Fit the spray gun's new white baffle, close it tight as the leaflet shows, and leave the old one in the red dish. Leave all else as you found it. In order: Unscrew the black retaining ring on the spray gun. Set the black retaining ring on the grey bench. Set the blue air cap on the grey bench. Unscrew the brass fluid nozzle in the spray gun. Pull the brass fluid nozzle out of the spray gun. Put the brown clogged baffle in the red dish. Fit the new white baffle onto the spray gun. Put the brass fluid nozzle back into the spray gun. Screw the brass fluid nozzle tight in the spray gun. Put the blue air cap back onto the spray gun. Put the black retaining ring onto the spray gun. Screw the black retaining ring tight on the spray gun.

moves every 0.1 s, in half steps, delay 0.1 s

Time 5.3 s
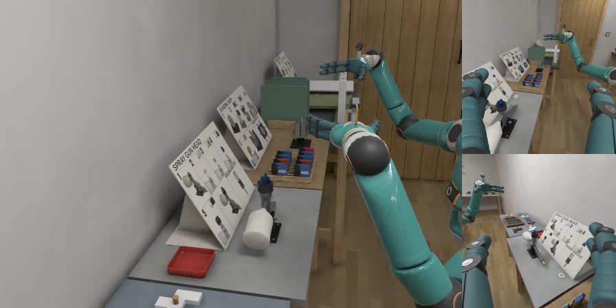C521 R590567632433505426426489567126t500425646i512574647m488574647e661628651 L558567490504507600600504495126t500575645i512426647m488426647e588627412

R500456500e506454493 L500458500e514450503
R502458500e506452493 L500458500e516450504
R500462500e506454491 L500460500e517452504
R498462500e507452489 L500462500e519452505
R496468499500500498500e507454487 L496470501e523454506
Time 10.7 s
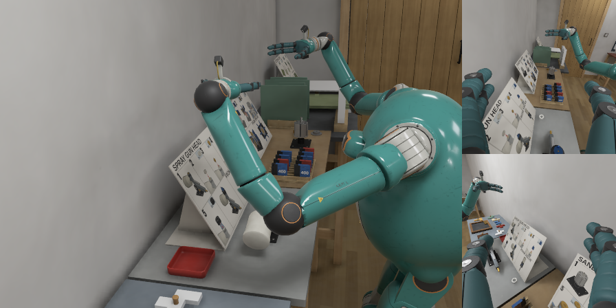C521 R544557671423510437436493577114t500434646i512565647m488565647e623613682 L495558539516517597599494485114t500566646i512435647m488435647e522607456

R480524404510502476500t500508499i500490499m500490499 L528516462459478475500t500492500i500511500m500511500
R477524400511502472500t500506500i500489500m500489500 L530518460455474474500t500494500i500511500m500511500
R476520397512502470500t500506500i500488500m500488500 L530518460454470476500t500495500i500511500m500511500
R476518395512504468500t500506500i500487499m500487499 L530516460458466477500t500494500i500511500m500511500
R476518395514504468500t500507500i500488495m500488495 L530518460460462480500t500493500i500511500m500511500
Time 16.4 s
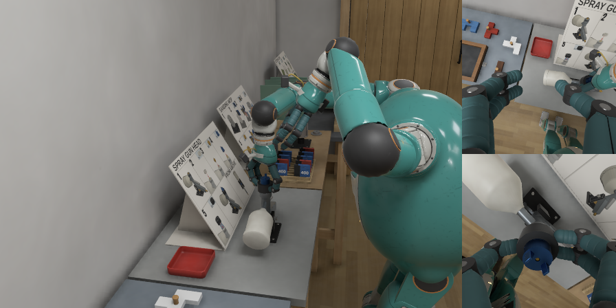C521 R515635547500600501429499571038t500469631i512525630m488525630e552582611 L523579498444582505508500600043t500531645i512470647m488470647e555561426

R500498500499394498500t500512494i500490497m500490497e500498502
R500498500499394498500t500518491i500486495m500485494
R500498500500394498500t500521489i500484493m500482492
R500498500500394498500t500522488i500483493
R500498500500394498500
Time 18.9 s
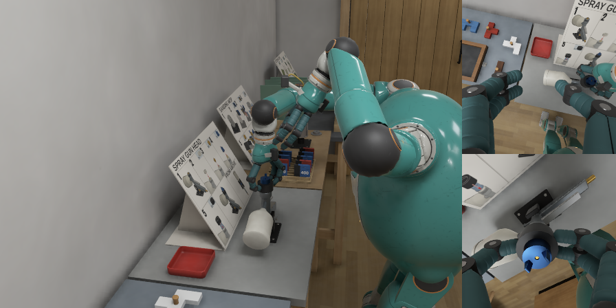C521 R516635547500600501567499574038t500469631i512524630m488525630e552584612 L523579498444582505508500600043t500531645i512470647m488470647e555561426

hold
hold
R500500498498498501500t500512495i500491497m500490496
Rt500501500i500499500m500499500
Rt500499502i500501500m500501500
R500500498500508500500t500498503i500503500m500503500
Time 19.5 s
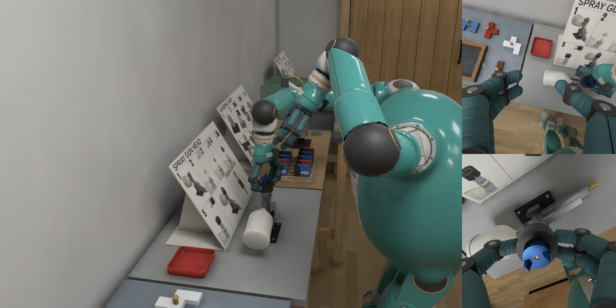C521 R516635547500600500565500576040t500468632i512525630m488526630e552584612 L523579498444582505508500600043t500531645i512470647m488470647e555561426

R500500498500546500500t500497506i500504500m500504500
R500502498500586502500t500497506m500504500e501494502
R500500500500606502500t500498503i500503500
R500498500498608501500t500501497i500506504m500505504
R500500498498608500500t500501495
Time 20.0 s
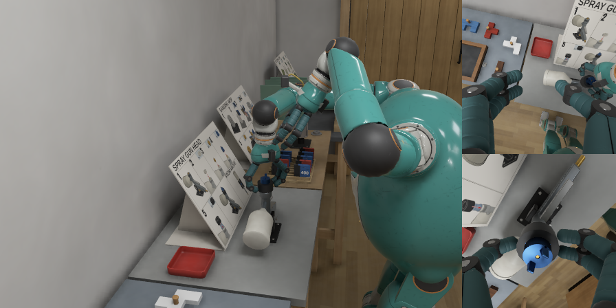C521 R516635547500600500597500523049t500464638i512530630m488530630e552584612 L524579498443582505508500600043t500531645i512470647m488470647e555561426

R500500498500608500500e500496498
R499500498500610500500t500499498m500501501
R498500500500608502500
R498502500500608502500
R500500500498608501500e500494500
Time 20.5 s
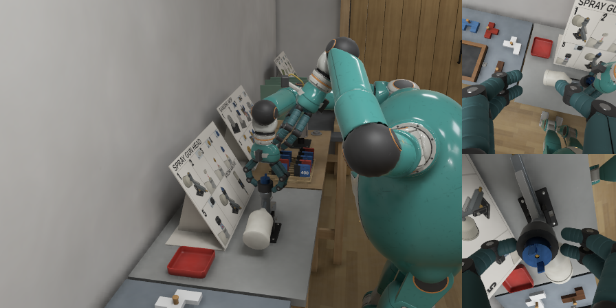C521 R516635547500600500572500430052t500465633i512534634m488534634e552584611 L523579498444582505508500600043t500531645i512470647m488470647e555561426

R499500498498610500500
R498498500500610500500
R498502500500608500500
R498500501500608502500e500496502
R498500501498608501500
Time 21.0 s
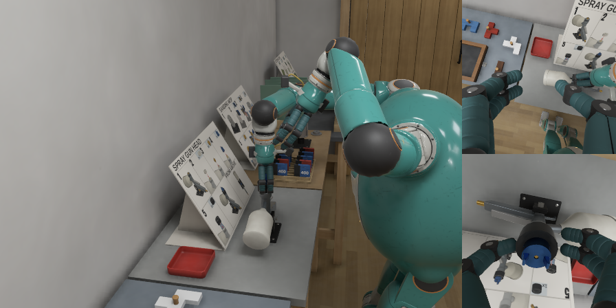C521 R516635546500600500479500402052t500465633i512535634m488534634e552583611 L523579498444582505508500600043t500531645i512470647m488470647e555561426

R500500502498608501500
R500500502500610500500e500496500
R500500502500610500500
R498500501500608502500
R500500502498608501500e501496502
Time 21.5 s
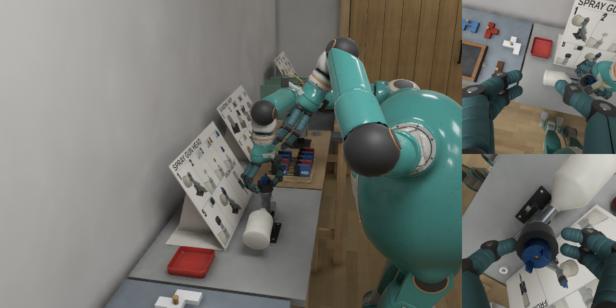C521 R515635547500600500406500466052t500465633i512535634m488534634e552583611 L523579498444582505508500600043t500531645i512470647m488470647e555561426

R501500502498608500500
R501498502500608500500
R502502500500608500500
R500500500500610502500e500494502
R500500500500608502500
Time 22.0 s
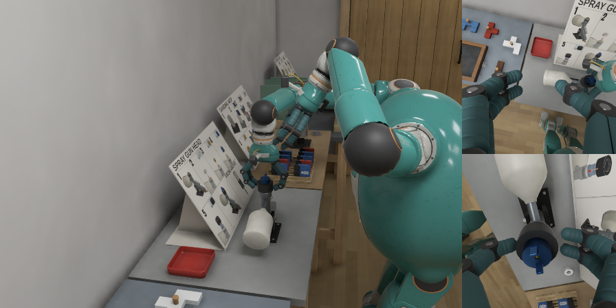C521 R515635547500600500421500561052t500465633i512535634m488534634e552582612 L523579498444582505508500600043t500531645i512470647m488470647e555561426

R502498500498608501500
R502500500498610501500e501494504
R502500500500602500500
R502500500500564500500
R500500500500524500500
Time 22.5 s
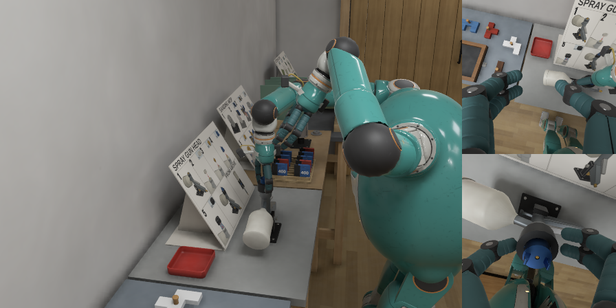C521 R516635547500600500504500600052t500465633i512535634m488534634e552581612 L523579498443582505508500600043t500531645i512470647m488470647e555561426

hold
R500500500
Rt500503497i500496496m500496496
R500500500500500500500t500505496i500495496m500495496
hold
Rt500498501i500496499m500497499
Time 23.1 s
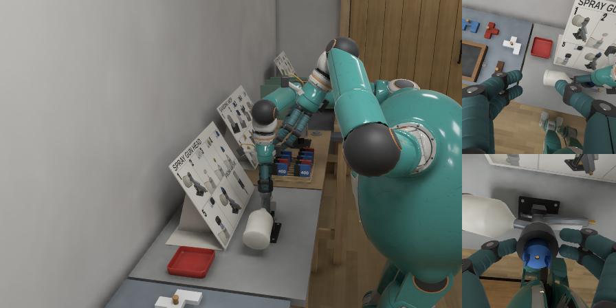C521 R516635547500600500508500600046t500467630i512531631m488531631e552581612 L523579498444582505508500600043t500531645i512470647m488470647e555561426

R500498502500498500500t500500502i500498500
Rt500507500i500494498m500494498
R500500500500492500500t500517493i500488495m500487495
R498500500500456500500t500522489i500484493m500484493
R498500501500416498500t500520490m500485494
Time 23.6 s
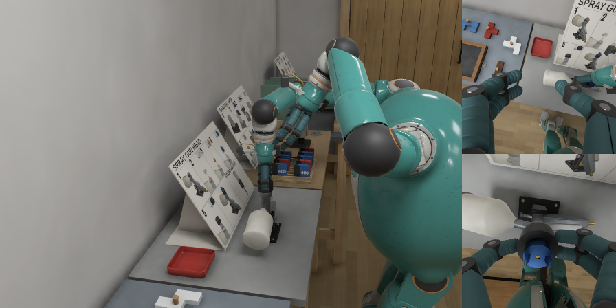C521 R516635547500600500502500600039t500469631i512526629m488526629e552581612 L523579498444582505508500600043t500531645i512470647m488470647e555561426

R498498501500396498500t500520490i500485495m500484495
R498498501500392500500t500518491i500486496m500485495
R498500501500390500500t500517491i500487496m500486495e500498502
R498500501500392500500t500515492i500489496m500488496
R498500500500392500500t500514493i500490497m500489496
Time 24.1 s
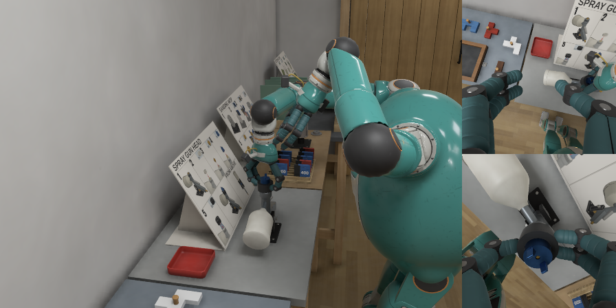C521 R515634547500600500419500559039t500469631i512525629m488526630e552582612 L524579498444582505508500600043t500531645i512470647m488470647e555561427

R498500500500392498500t500520490i500486495m500485494
R498500500500392498500t500522489i500485494m500484493
R498500500500392498500i500484494m500483493
R498500500500392498500e500496498
R498500500502392499500
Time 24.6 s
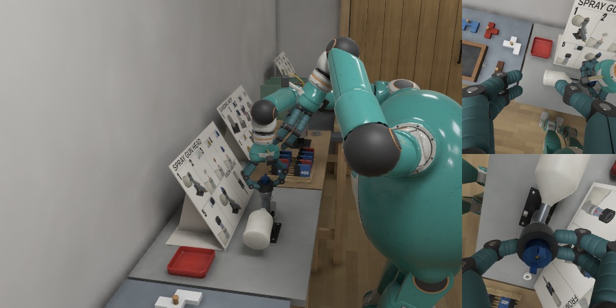C521 R515634546500600500407500463039t500469631i512525629m488525630e552582611 L524579498443582505508500600043t500531645i512470647m488470647e555561427

R498500500502390500500
R498500501500390498500
R498500501500392498500
R498500501502392499500
R498500501502390499500e500496498
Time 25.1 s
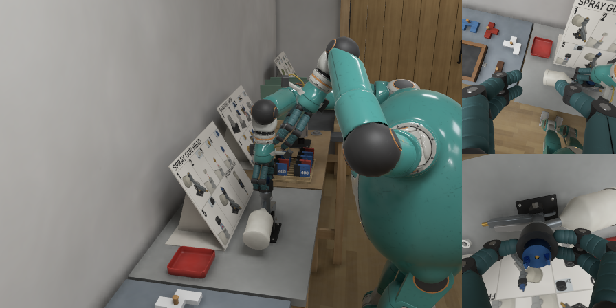C521 R516634546500600499481499402039t500469631i512525629m488525630e552584611 L524579498444582505508500600043t500531645i512470647m488470647e555561426

R498500501502390500500
R498500501502392500500
R498500501502392500500
R498500500502392500500
R498500500502390500500
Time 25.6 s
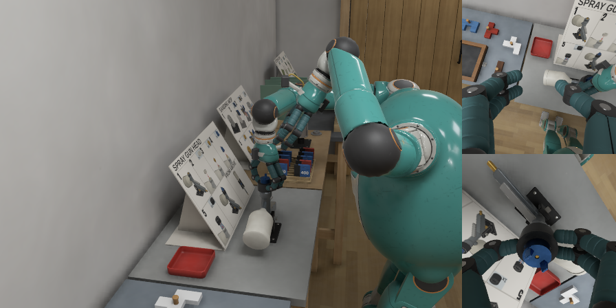C521 R516634547500600499573499432039t500469631i512525629m488525630e552584612 L524579498444582505508500600043t500531645i512470647m488470647e555561426

R498500500502390500500e500494498
R498500500502392500500
R498500500501392502500
R498500500501392502500
R498500500501390502500
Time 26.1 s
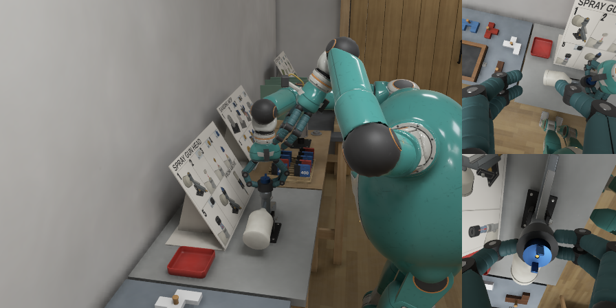C521 R516634547501600500597499525039t500469631i512525630m488525630e552584612 L524579498444582505508500600043t500531645i512470647m488470647e555561426

R498500500500398500500
R498500500500436500500
R500500500500476502500
hold
hold
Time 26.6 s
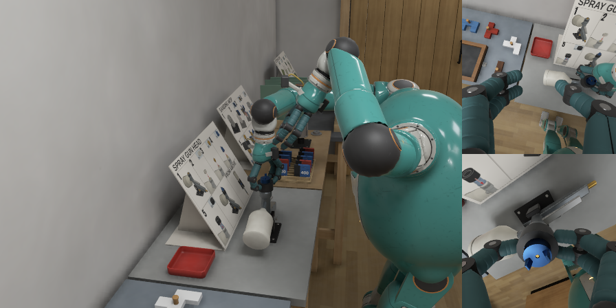C521 R516634547500600500566500575039t500469631i512525630m488525630e552584612 L523579498444582505508500600043t500531645i512470647m488470647e555561426

Rt500517493i500488496m500487495
Rt500506498i500496499m500495499
Rt500499501i500501500m500501500
R500500498498508500500t500498503i500502500m500502500
R500502498498546500500t500498505i500503500m500503500e500494500
R500502498500586502500t500498506i500504500m500503500
R500500498500604502500
R500500498500608502500t500500499
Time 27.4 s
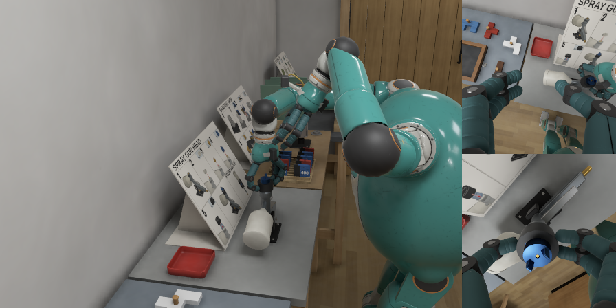C521 R516634547500600500591500541046t500465637i512529630m488529630e552584612 L523579498444582505508500600043t500531645i512470647m488470647e555561426

R500500498500608500500t500501496i500505504m500505504e500496498
R499500498498608500500t500500496
R498500500498610501500i500504503
R498500500500610502500t500499499
R498500500500608500500e501494496
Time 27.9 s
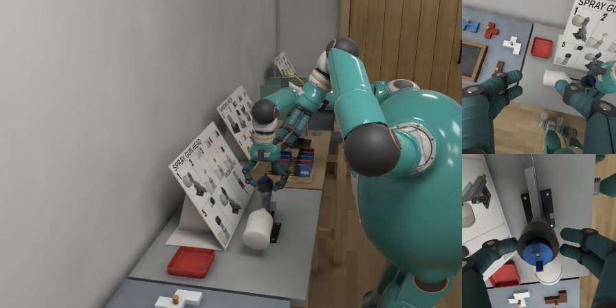C521 R516634547500600500583500445051t500465633i512534634m488534634e552584612 L523579498444582505508500600043t500531645i512470647m488470647e555561426

R499500498498608500500t500499500
R499498498500608502500
R498500500500608500500
R498500501498608500500e500496500
R498502501498608501500
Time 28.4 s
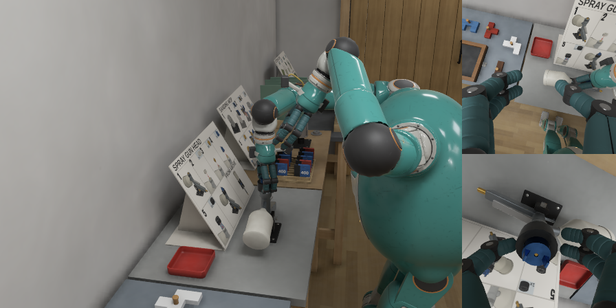C521 R515634546500600500498500400052t500464633i512534634m488534634e552583611 L523579498444582505508500600043t500531645i512470647m488470647e555560426

R500500502500610502500
R500500502500610500500
R498500501500608500500e498494500
R498500501500608502500
R500500502500608502500
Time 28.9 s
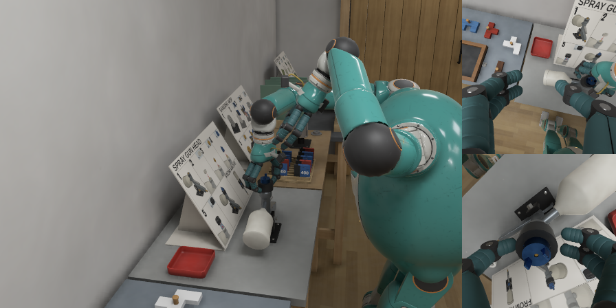C521 R515634547500600500414500448053t500464633i512534634m488534634e551582611 L523579498444582505509500600043t500531645i512470647m488470647e555561427

R502498500498608501500
R501500502498610500500e501494502
R500500502500610500500
R500500502500608502500
R502502500498608501500
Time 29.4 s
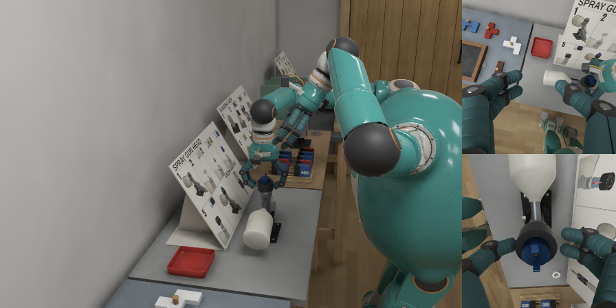C521 R515634547500600500411500545053t500464633i512534634m488534634e552582612 L523579498443582505508500600043t500531645i512470647m488470647e555561426

R502500500498608501500e501494504
R502500500500608500500
R502498500500608500500
R502500500500602500500
R500500500500564500500
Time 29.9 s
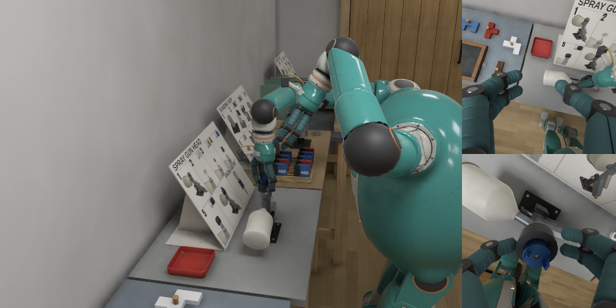C521 R516634547500600500490500599053t500464633i512534634m488534634e552581612 L523579498444582505508500600043t500531645i512470647m488470647e555561426

hold
hold
hold
R502500500500500502500t500505496i500495497m500495497
R502500500500502502500
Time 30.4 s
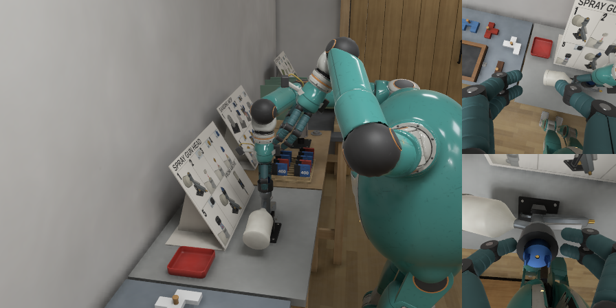C521 R516634547500600500509500600051t500465633i512534633m488533634e552581612 L523579498444582505508500600043t500531645i512470647m488470647e555561426

R500500500500500500500m500496497
Rt500498501i500497499m500497499
Rt500498502i500499499m500499499
R500500502500492500500t500504500i500495498m500495498
R500500500500456500500t500514495i500489496m500489496
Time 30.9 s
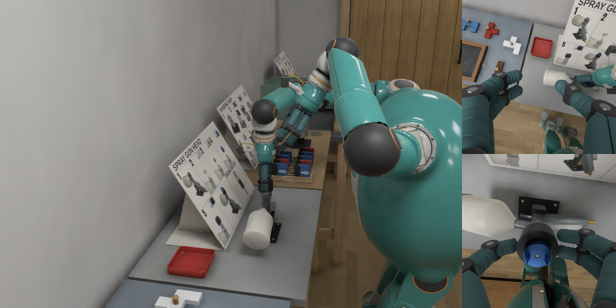C521 R516634547500600500507500600044t500466632i512528630m488528630e552581612 L523579498444582505508500600043t500531645i512470647m488470647e555561426

R498500500500416500500t500521491i500484494m500484494e500498500
R498500500500396498500t500520491i500486495m500485494
R498498500500392498500t500520489i500484494m500483493
R498498500500390500500t500518491i500486496m500484495
R498500500500390500500t500516492i500487496m500486495
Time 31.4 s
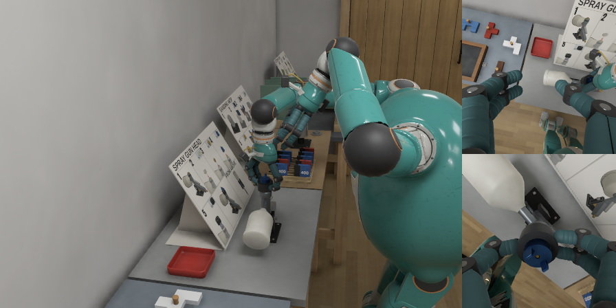C521 R515634547500600500426500567038t500469631i512525629m488526630e552582611 L524579498444582505508500600043t500531645i512470647m488470647e555560426

R498500500500392498500t500514493i500489497m500488496e500498500
R500500500500392498500t500516492i500488496m500487495
R500500500500392498500t500521489i500485494m500483493
R500500500500392498500i500484493
R500500500500390498500t500522489m500482492
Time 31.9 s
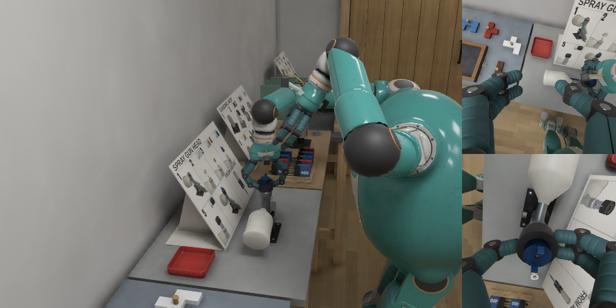C521 R515634546499600500404499474038t500469631i512524630m488525630e552582612 L524579498444582505508500600043t500531645i512470647m488470647e555561426

R500500500501390496500
R500500500503390497500e499496496
R500500500502392499500
R500500500502392499500
R500500500502392499500
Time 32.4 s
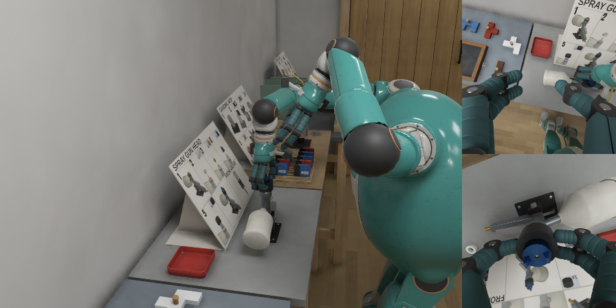C521 R516634546499600499471499404038t500469631i512524630m488525630e552583612 L524579498443582505508500600043t500531645i512470647m488470647e555561427

R500500500502392499500
R500500500504392499500
R498500500504392499500e501494494
R498500500504392499500
R498500501502392500500
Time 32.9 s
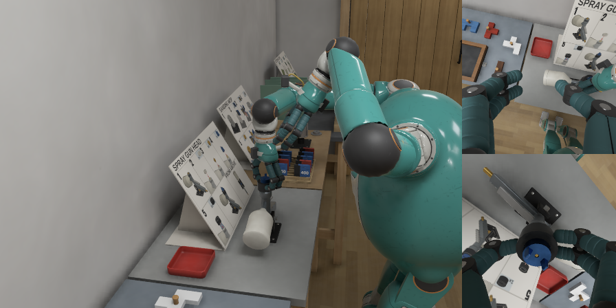C521 R516634547501600499565499424038t500469631i512524630m488525630e552583612 L524579498443582505508500600043t500531645i512470647m488470647e555561426

R498500501502390500500
R498500500502390500500
R498500500503392503500
R498500500501392502500e500494500
R498500500501390502500
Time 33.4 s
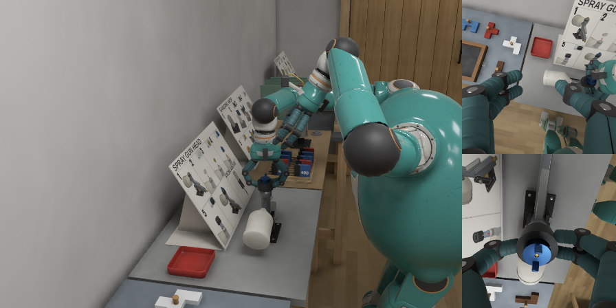C521 R516634547501600500599499514038t500469631i512524630m488525630e552584612 L524579498444582505508500600043t500531645i512470647m488470647e555561427

R498500500501390502500
R498500500500398502500
R498500500500436502500
hold
R500500498500496502500
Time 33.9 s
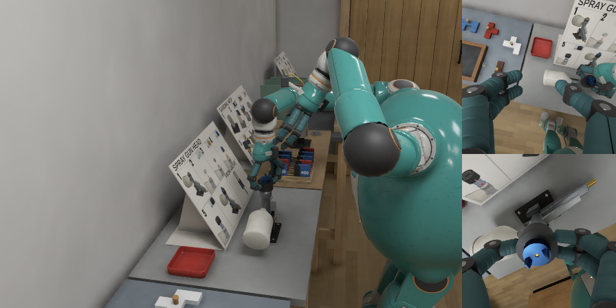C521 R516634547500600500567499574038t500469631i512524630m488525630e552584612 L524579498444582505508500600043t500531645i512470647m488470647e555561426

hold
Rt500517492i500487495m500486494
Rt500506498i500495499m500495499
R500500498500498502500t500499501i500501500m500501500
Rt500498503i500502500m500502500
R500502498500508500500t500498505i500503500m500503500
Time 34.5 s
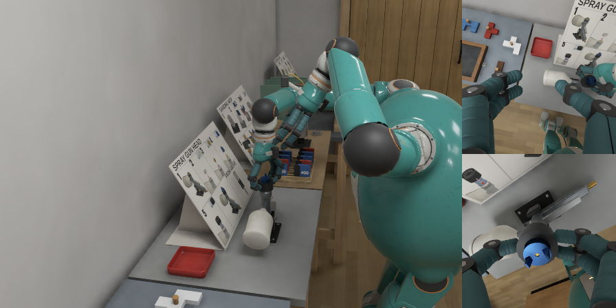C521 R516634547500600500566500575042t500467632i512526630m488527630e552584612 L523579498444582505508500600043t500531645i512470647m488470647e555561426

R500502500498544500500t500497506i500504500m500504500
R500502500498580501500t500498504e501496502
R500500500500598502500t500500499
R500498498500602500500t500502496i500505504m500505504
R500502498498602500500t500501496i500505504
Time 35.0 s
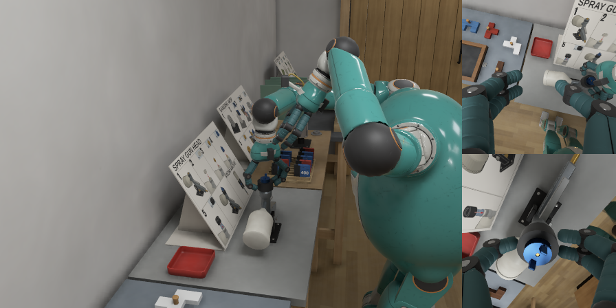C521 R516634547500600500599500516048t500466636i512531631m488531631e552584612 L524579498444582505508500600043t500531645i512470647m488470647e555560426

R499500498500602502500t500499498e498496500
R500500500500602500500
R500498498500602500500
R499498498500602502500
R499500498500602502500e500494498
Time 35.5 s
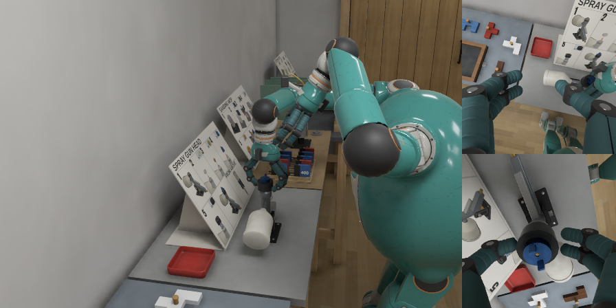C521 R516634546500600500570500429052t500465634i512534634m488535634e551583611 L523579498443582505508500600043t500531645i512470647m488470647e555561427

R498502500498600500500
R498500501498600500500
R498500500500602500500
R498500500500596502500e500494500
R500500500500560502500
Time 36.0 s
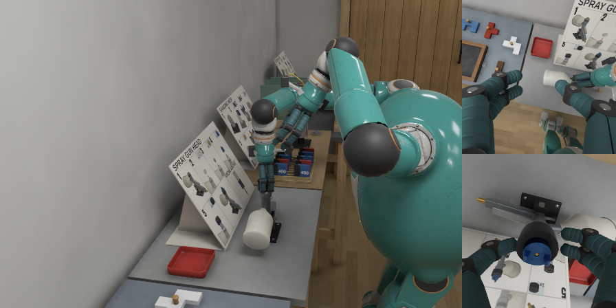C521 R516634546500600500486500401052t500465634i512534634m488535634e551583611 L523579498444582505508500600043t500531645i512470647m488470647e555561427

hold
R500500500500504500500
hold
hold
Rt500503496i500496496m500496496
R501498502t500505496i500495496m500495496
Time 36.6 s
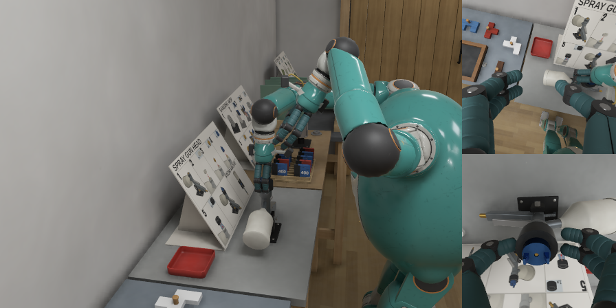C521 R515634546500600500476500403051t500465633i512533633m488534634e551582611 L523579498444582505508500600043t500531645i512470647m488470647e555561427

Ri500496497
R500500500500498500500t500498501i500496499m500496499
Rt500499502i500499500m500498500
R500500498500494500500t500507499i500494498m500494498
R500500500500460498500t500517493i500487495m500487495
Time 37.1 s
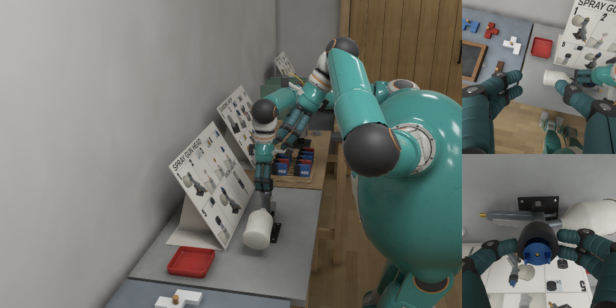C521 R516634546500600500478500402043t500468632i512528630m488528630e551582611 L523579498444582505508500600043t500531645i512470647m488470647e555561427

R502500500500420498500t500521489i500483493m500484493
R502498499500400500500i500485494
R502498500500398500500t500519490i500484494m500484494
R502498500502398500500t500518491i500485495m500485495e500496498
R502498500502398500500t500516492i500486496
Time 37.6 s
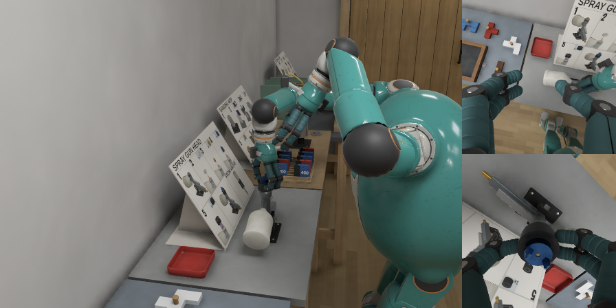C521 R516634547500600499559499419039t500470631i512526630m488526630e552583612 L523579498444582505508500600043t500531645i512470647m488470647e555561427

R502498500502400500500t500515493i500487496m500487496
R502500500502400500500t500513493i500489496m500489496
R501500502502398500500t500512494i500490497m500490497
R501500502502398500500t500511494i500492497m500491497
R500500502502398500500t500510496i500492498m500492498e500494500
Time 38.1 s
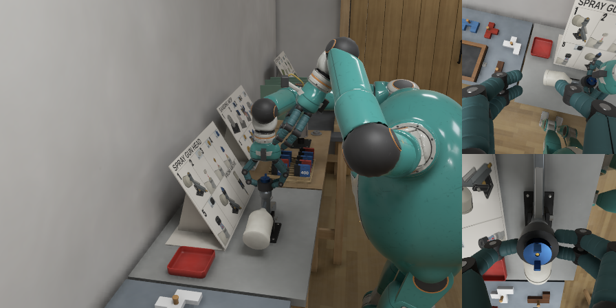C521 R516634547501600499600499500039t500469631i512525630m488526630e552584612 L523579498444582505508500600043t500531645i512470647m488470647e555561426

R500500502502398500500t500516493i500488496m500488496
R500500502501398502500t500521489i500484493m500483493
R500500502500404500500t500520490m500484493
R500498502500440500500t500516493i500487495m500487495
R500496500t500513495i500489496m500489496
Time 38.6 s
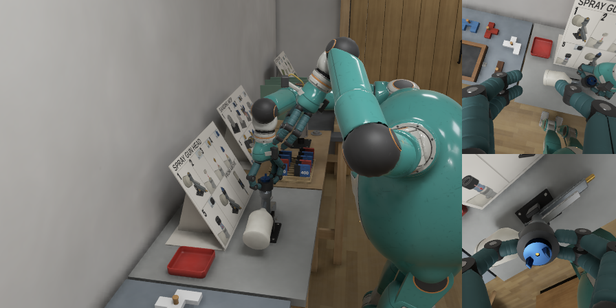C521 R516634547500600500568500573039t500470630i512525630m488526630e552584612 L523579498444582505508500600043t500531645i512470647m488470647e555561426

R500494500t500511496i500491497m500491497
R500494500500500500500t500509496i500492497m500492497
R500496500t500508497
R500498500i500493497m500493497
Rt500507498
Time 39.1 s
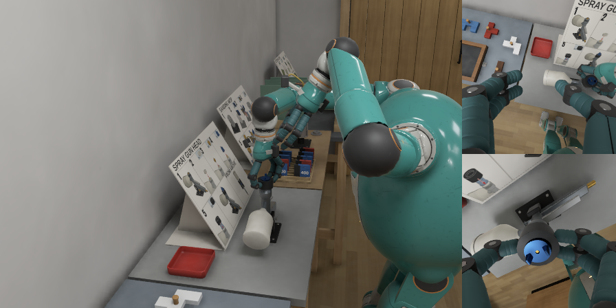C521 R516632547500600500567500574039t500469630i512525630m488526630e552583612 L523579498444582505508500600043t500531645i512470647m488470647e555561426

hold
R500498500i500494498
R500486500
R500474500
R500466500
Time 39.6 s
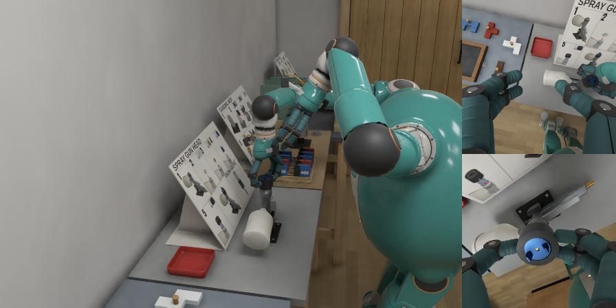C521 R516630547500600500567500574039t500469630i512525630m488526630e552582612 L523579498444582505508500600043t500531645i512470647m488470647e555561426

R500464500
R503466505500502500500
R505470512500506500500
R516480529500518500500e506484532
R528492546500534500500
